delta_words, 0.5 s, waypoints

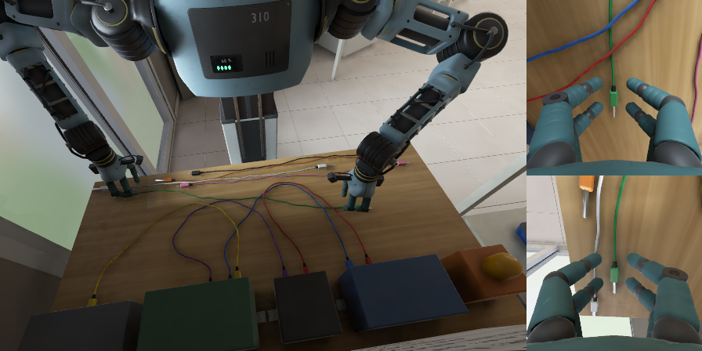R -452 627 424, 0 100 0, 20 0 -98, 30, tips 19 -23 131, 19 23 131, -19 23 131, -19 -23 131. L 239 628 357, 0 100 0, 9 0 100, 28, tips 19 22 131, 19 -22 131, -19 -23 131, -19 24 131. Base. Camera 674, -3 81 59, 100 4 0

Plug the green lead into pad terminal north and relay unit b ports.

R down 30 near 1 tipaway 0 close 16t500509500i500493500m500491500r500509500 L left 2 down 29 near 1 close 17t500492500i500511500m500509500r500493500 B500500500
